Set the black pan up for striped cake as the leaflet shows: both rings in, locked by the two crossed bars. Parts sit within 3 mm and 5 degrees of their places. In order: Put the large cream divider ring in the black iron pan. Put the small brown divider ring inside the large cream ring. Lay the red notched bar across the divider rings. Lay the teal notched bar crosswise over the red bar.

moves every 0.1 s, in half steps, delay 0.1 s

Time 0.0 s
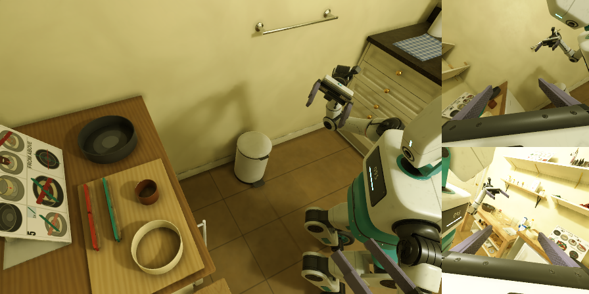C551 R595657420453507412415467542128e647724484 L578648302459507591584542534128e619717243

hold
R500496500 L500496500
R500488500e500488500 L500488500e500488500
R500476500e502476499 L500476500e501476502
R500466500e502466499 L500466500e501466502
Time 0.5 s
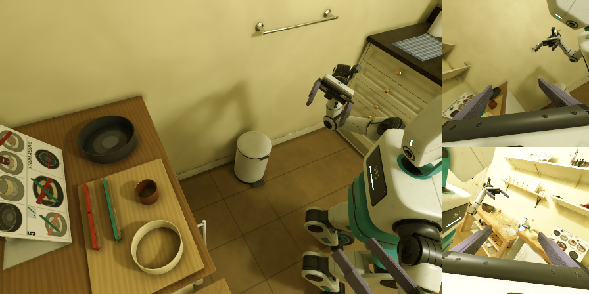C551 R595655420453507412415467542128e647723484 L578646302459507591584542534128e619716243

R500458500e498458501 L500458500e499458498
R500448500e494450506 L500448500e499448494
R500452500e497452504 L500452500e498452496
R500460500e500460500 L500460500e500460500
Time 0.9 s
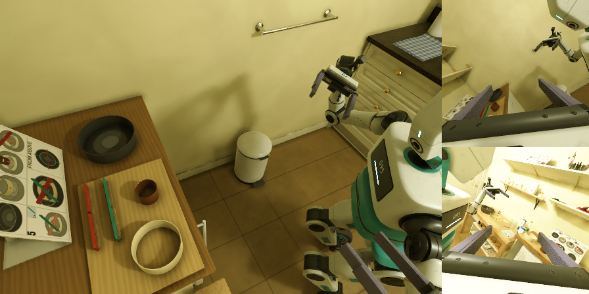C551 R595645420453507412415467542128e646714484 L578636302459507591584542534128e619706243

R500462500e500462500 L500462500e500462500
R500462500e500462500 L500462500e500462500
R500460500e500462500 L500460500e500462500
R500462500e502462499 L500462500e501462502
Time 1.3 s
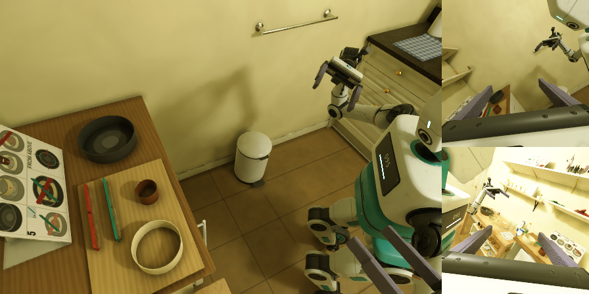C551 R595636420453507412415467542128e646705485 L578627302459507591584542534128e618697243

R500462500e502462499 L500462500e501462502
R500460500e500460500 L500460500e500460500
R500460500e500460500 L500460500e500460500
R500462500e502462499 L500460500e498462501
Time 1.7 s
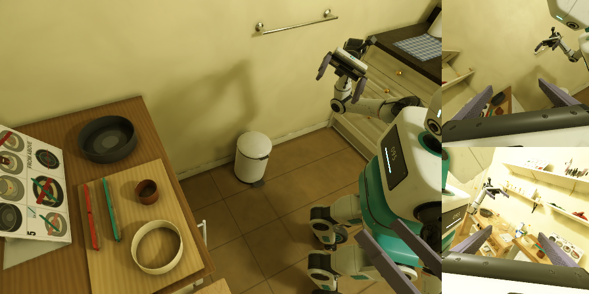C551 R595627420453507412415467542128e646696485 L578618302459507591584542534128e619688243

R500460500e500462500 L500460500e498462501
R500460500e500460500 L500462500e500462500
R500462500e500462500 L500462500e500462500
R500464500e501464497 L500462500e500464500
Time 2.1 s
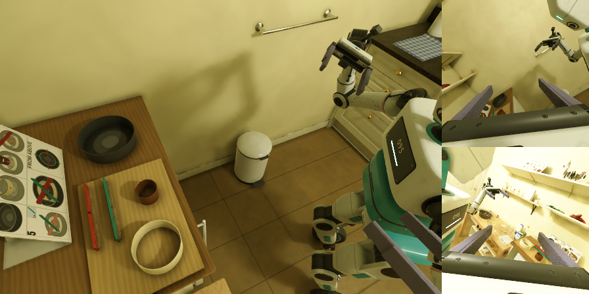C551 R595618420453507412415467542128e646687485 L578609302459507591584542534128e618680243

R500466500e503466496 L500466500e502466504
R500474500e505474493 L500476500e503474505
R500486500e504486495 L500488500e500488504
R500496500 L500496500
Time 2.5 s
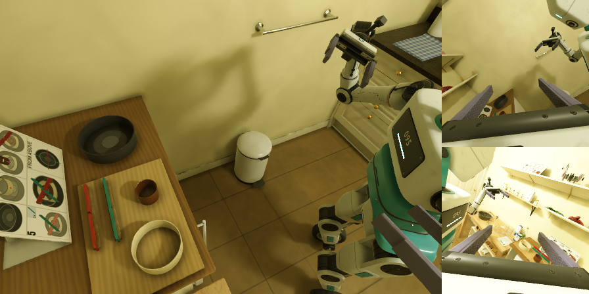C551 R595612420453507412415467542128e647680484 L578603302459507591584542534128e619672243

hold
hold
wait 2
B502500503
B508500510
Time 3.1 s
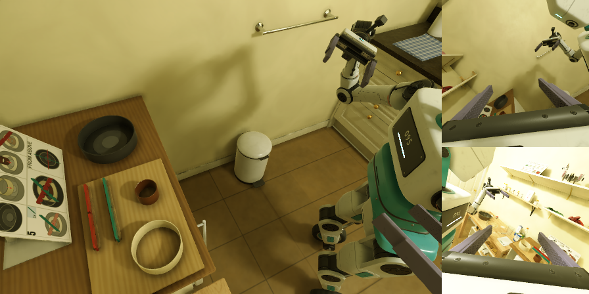C551 R595612420453507412415467542128e647679484 L578603302459507591584542534128e619672244

B517500521
B526501532
R495502498 B535501542
L499500498 B542502551
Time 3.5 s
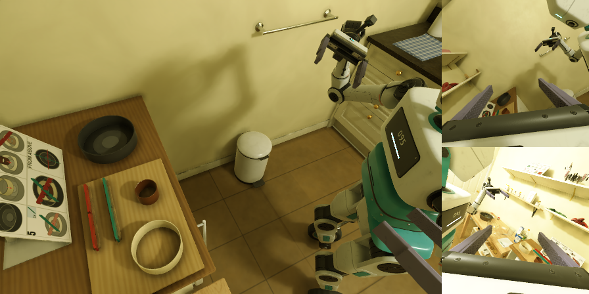C551 R586612417459507409413467537128e633679484 L575603298454507589582542539128e619672242

L499500498 B548503559
B553503566
B557504571
B560504575
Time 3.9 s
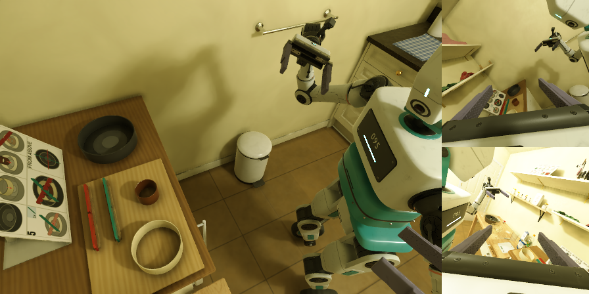C551 R557612404475507403408467521128e592679479 L568603286439507579574542553128e621672239

B562504577
B563504578
B562505577
R501498497 B559505574
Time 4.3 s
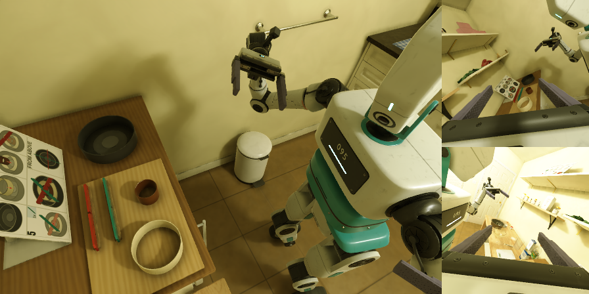C551 R523612381499507400406467499128e540679461 L562603268422507563559542569128e624672235

B556504569
B551503563
R501500502 B545502556
B539502548
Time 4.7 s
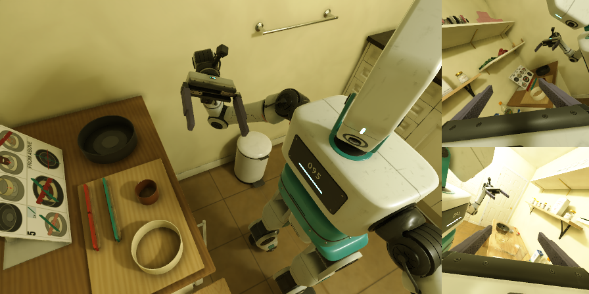C551 R498612352520507402408467478128e497679435 L560603250411507545543542580128e628672231

B531501539
R501500502 B523500529
B514500518
hold
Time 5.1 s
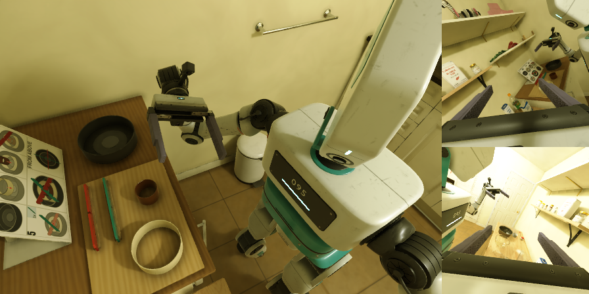C551 R486612333532507406411467467128e476679416 L561603240406507533533542585128e631672230

R502498504 L501500502
hold
L498500501
hold
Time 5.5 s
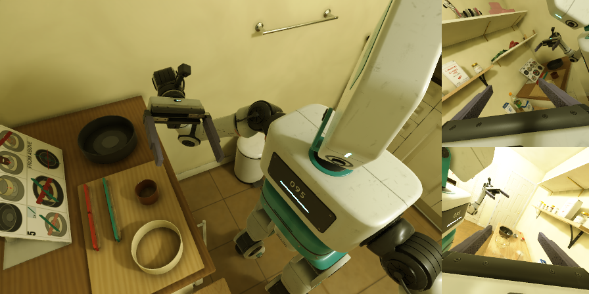C551 R486612333533507406412467466128e474679414 L561603240406507532532542585128e631672230

hold
hold
hold
R501502497502500499500
R502506492504500498500
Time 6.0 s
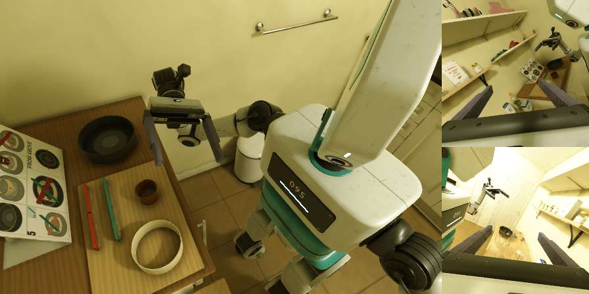C551 R486612332533507406412467466128e474679414 L561603240406507532532542585128e631672230

R503510485509500495500e494494497
R504514475513500491500e490490490
R507520467517500489500e488488486
R510528460520500487500e485486485
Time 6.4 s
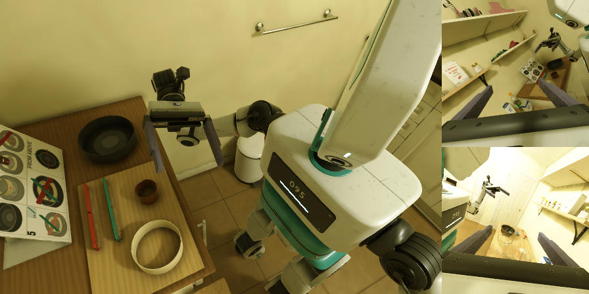C551 R486614329534511407410473465128e473678413 L561603240406507532532542585128e631672230

R511534458525502487500e483482486
R511540453528504485500e482476485
R513548449533508484500e480474481
R515556448534510484500
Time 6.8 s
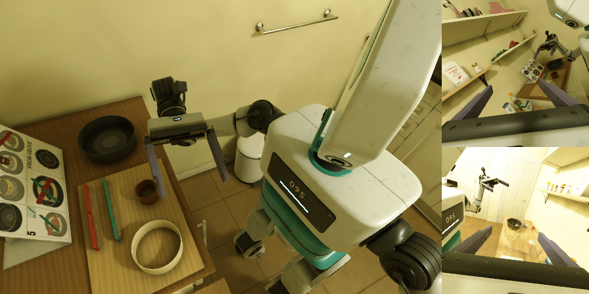C551 R489621319535525410408490462128e469674409 L561603240406507532532542585128e631672230

R513560449537512484500
R511566453538516486500
R508572457539520488500e480462484
R507576462540524490500e480456484
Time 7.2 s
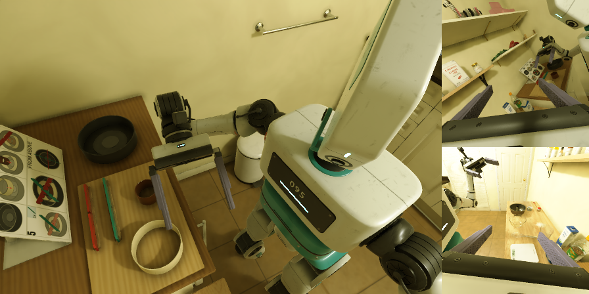C551 R492635308531546417405510471128e465667405 L561603239406507532532542585128e631672230

R499578469539528492500e481458483
R494580476536530494500e485458485
R488578482533534498500e486458487
R481576490530536502500e488456486
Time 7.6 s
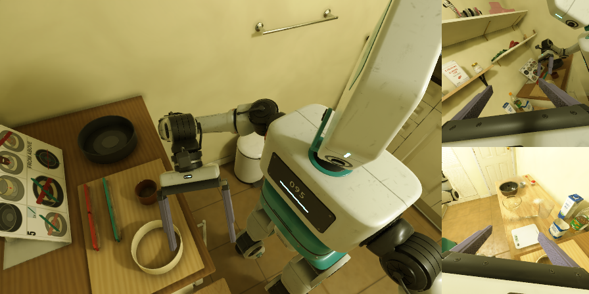C551 R492652301519567428403522495128e461658401 L561603239406507532532542585128e631672230

R476572497527536503500e490458490
R470568503523536505500e492460493
R468562508522534506500e492460490
R466554512517532507500e494466494
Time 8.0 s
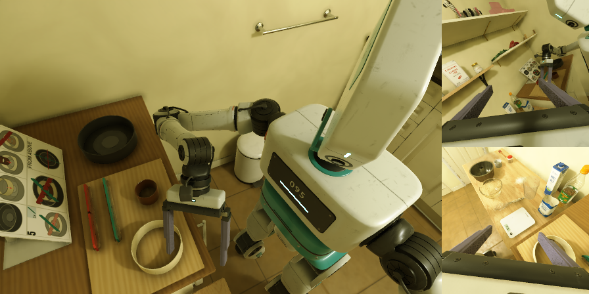C551 R487668300499581442405517526128e459649398 L561603239406507532532542585128e631672230

R464546513514532508500e495464496
R463540516512528509500e496468497
R466532516509524509500e497476499
R470526516507522508500e499478498
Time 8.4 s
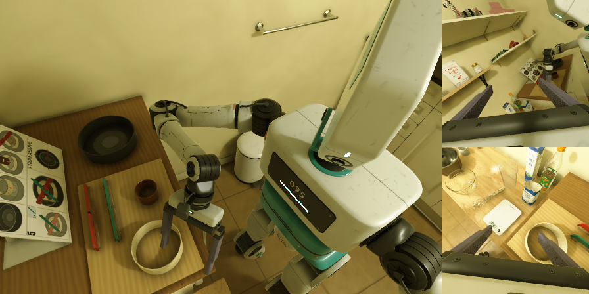C551 R479679302481587454413507549128e458641397 L561603240406507532532542585128e631672230

R475520513504518507500e499478498
R481514511503512505500e502486499
R488508507502508504500e499490498
R493504504501504502500e499492498
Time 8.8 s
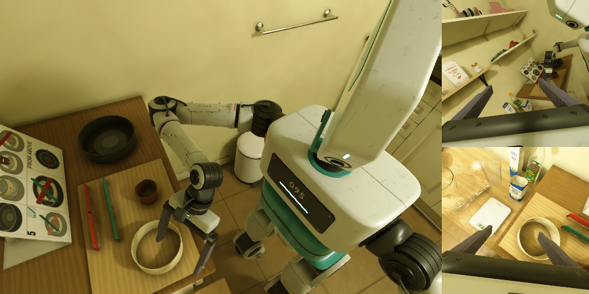C551 R474684305471587461421501561128e457637397 L561603239406507532532542585128e631672230

Re499498498
hold
hold
R486520496500500500460
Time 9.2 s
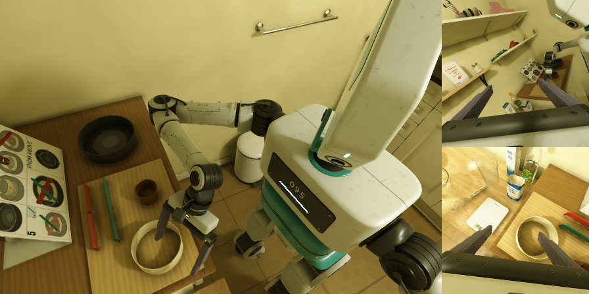C551 R473685306469587462422500563128e457636397 L561603239406507532532542585128e631672230

R474544494500500500460
R477560496500500500460
R487564498
R495560498
